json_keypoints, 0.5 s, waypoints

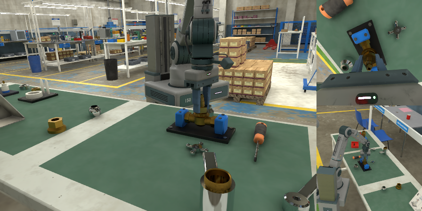R 459 -254 85, 0 0 -100, 18 -98 0, 36. Base. Camera 964 -731 325, -80 51 -32, 54 84 -4
{"arm": {"points": [459.1, -254.1, 204.7, 454.2, -226.1, 84.8, 464.0, -281.1, 84.6]}, "base": [0.0, 0.0, 0.000]}

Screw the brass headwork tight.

{"arm": {"points": [458.8, -254.6, 203.9, 474.5, -239.0, 83.8, 441.8, -270.6, 84.1]}, "base": [-0.2, 0.0, 0.000]}
